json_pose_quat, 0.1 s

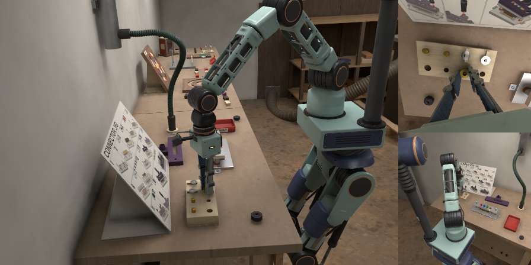R 491 284 917, 0 0 -100, 39 -92 0, 22. Base. Camera 515 1208 1503, -1 -92 -40, -100 3 -5
{"arm": {"position": [0.491, 0.284, 0.917], "rotation": [0.000, 0.980, 0.197, -0.001], "gripper": 0.022}, "base": [0.000, 0.000, 0.000]}

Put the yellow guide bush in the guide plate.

{"arm": {"position": [0.491, 0.284, 0.923], "gripper": 0.012}}
